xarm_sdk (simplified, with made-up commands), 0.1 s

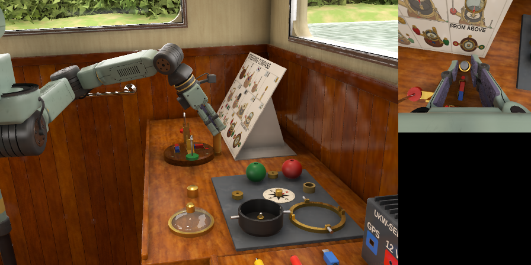R 748 136 915, 52 -1 -85, 0 -100 0, 27. Base. Camera 437 -937 1266, 22 92 -32, 97 -25 -4
arm.set_servo_cartesian([747.8, 136.3, 914.6, 179.7, -31.4, -0.1])
arm.set_gripper_position(191)
base.move(0.0, 0.0, 0.0)

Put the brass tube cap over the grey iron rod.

arm.set_servo_cartesian([747.8, 136.3, 918.6, 179.7, -31.3, -0.1])
arm.set_gripper_position(297)
